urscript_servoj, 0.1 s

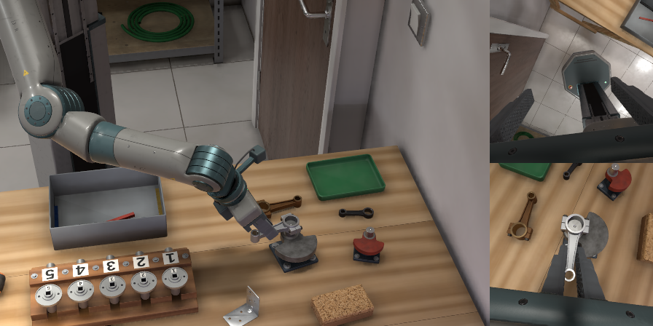R joints 47 20 -40 62 63 -73 130, 762 -144 82, 19 46 -87, 93 -37 1, 15. L joints 152 34 -109 130 -39 77 -99, 339 128 583, 0 0 -100, 0 -100 0, 128. Torso joints 907. Camera 1460 -1012 1334, -48 54 -69, 73 68 2
servoj([0.8242, 0.3549, -0.6993, 1.0816, 1.0979, -1.2713, 2.2760]) # right
rq_move(225) # right
servoj([2.6449, 0.5954, -1.9004, 2.2630, -0.6808, 1.3441, -1.7361]) # left
rq_move(0) # left
set_torso([0.907])

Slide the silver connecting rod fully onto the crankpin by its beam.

servoj([0.8178, 0.3455, -0.6991, 1.0506, 1.0997, -1.2560, 2.2482]) # right
rq_move(255) # right
